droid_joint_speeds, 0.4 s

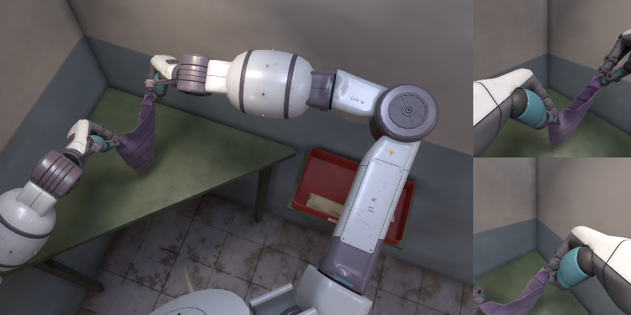R joints 145 49 -114 108 77 -48 83, 789 -119 353, 6 41 -91, 99 -13 1, 0, tips 21 46 154, 31 63 155, 7 64 156. L joints 87 40 -49 121 48 -82 86, 716 30 306, 11 -53 -84, -98 -18 -1, 0, tips 19 -54 153, 25 -67 155, 5 -61 155. Torso joints 452. Base. Camera 111 -87 1286, 40 -16 -90, -38 -92 0

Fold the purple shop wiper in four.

[-0.05, 0.06, 0.03, -0.08, 0.32, 0.15, -0.60, 1.00, 0.000, 0.000, 0.000, 0.000, 0.000, 0.000, 0.000, 0.000, 0.000, 0.26, -0.03, -0.07, -0.20, 0.28, -0.12, -0.56, 1.00, 0.000, 0.000, 0.000, 0.000, 0.000, 0.000, 0.000, 0.000, 0.000, -0.002, 0.000, 0.000, 0.000]
